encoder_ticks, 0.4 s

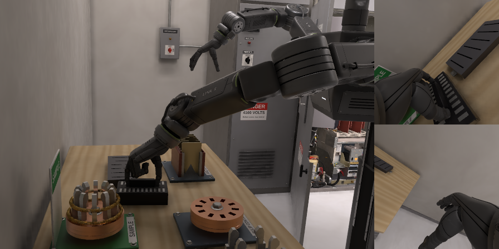R joints -5 119 12 122 92 -51 45, 466 -325 1130, 0 0 -100, 100 0 0, 81, tips 13 -10 103, 18 89 104, 3 90 105, -11 90 102, -24 88 86. L joints 92 50 -115 96 48 -51 78, 593 265 893, 0 0 -100, -98 -18 0, 37, tips 12 -6 105, 13 -74 106, 6 -37 55, -8 -33 50, -18 -33 45. Torso joints 735. Base. Camera 451 1049 1220, 5 -97 -22, -100 -6 4
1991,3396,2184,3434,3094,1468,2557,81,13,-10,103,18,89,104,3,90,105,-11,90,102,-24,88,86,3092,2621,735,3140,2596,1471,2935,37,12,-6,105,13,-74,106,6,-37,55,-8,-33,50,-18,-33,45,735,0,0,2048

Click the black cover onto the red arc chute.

1992,3396,2183,3435,3094,1467,2557,81,13,-10,103,18,89,104,3,90,105,-11,90,102,-24,88,86,3144,2646,748,3170,2660,1457,2853,22,13,-17,105,14,-63,106,6,-38,53,-8,-33,49,-18,-34,44,735,0,0,2048
